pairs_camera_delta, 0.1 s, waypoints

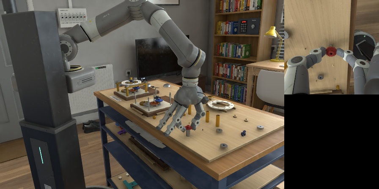R 188 129 912, 2 96 28, -92 12 -36, 24, tips 0 -26 175, 30 116 165, 0 21 178, -30 116 164. Base. Camera 461, -5 -95 -30

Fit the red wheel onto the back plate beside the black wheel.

position x=-1 y=-13 z=-2 grip=-14 thumb thumb_x=+0 thumb_y=+14 thumb_z=-5 index index_x=+0 index_y=-8 index_z=+6 middle middle_x=+0 middle_y=-20 middle_z=-8 ring ring_x=+0 ring_y=-8 ring_z=+5 | base forward=+0 left=+0 turn_left=+0.0
